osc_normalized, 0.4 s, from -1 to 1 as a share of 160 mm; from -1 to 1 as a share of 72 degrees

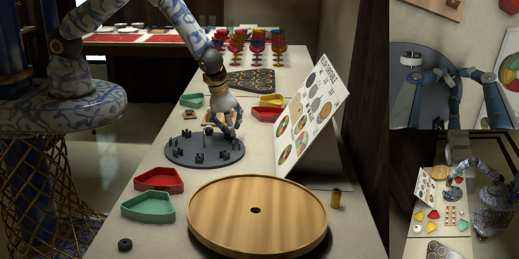R 606 -12 44, 23 23 -95, 94 -30 16, 31, tips 0 -24 147, 17 10 145, -22 13 146. Base. Camera 715 -1252 574, -17 90 -39, 98 17 -2

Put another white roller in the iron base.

[0.001, 0.001, -0.044, 0.000, 0.000, 0.000, 0.61, 0.000, -0.020, 0.008, 0.000, 0.000, 0.000, -0.019, 0.027, 0.011, 0.000, 0.000, 0.000]
